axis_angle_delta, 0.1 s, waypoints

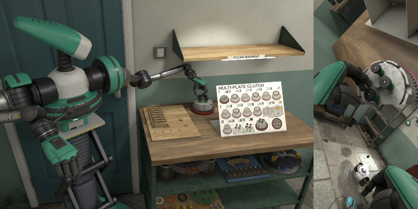R 484 -203 278, 13 2 -99, 97 21 14, 5, tips 15 32 125, 16 61 126, 7 43 74, -10 40 66, -21 39 59. L 108 869 105, 0 1 -100, -70 -71 0, 27, tips 15 -26 124, 24 -68 125, 7 -67 124, -10 -41 64, -22 -40 58. Base. Camera 1076 -390 801, -67 59 -44, 66 75 0

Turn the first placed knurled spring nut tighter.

right position: 0.1 0.0 0.0; rotation: 0.18 0.06 0.98 0.6; gripper: 0.5; thumb: 0.0 0.0 0.0; index: 0.1 0.0 0.0; middle: 0.0 0.0 0.0; ring: 0.0 0.0 0.0; little: 0.0 0.0 0.0
left position: 0.0 0.0 -0.2; rotation: -0.85 0.32 -0.42 0.5; gripper: 2.9; thumb: 0.0 0.1 0.0; index: 0.0 0.0 0.0; middle: 0.3 -0.6 0.2; ring: 0.0 0.0 0.1; little: 0.1 0.0 0.0
base: 0.0 0.0 0.0
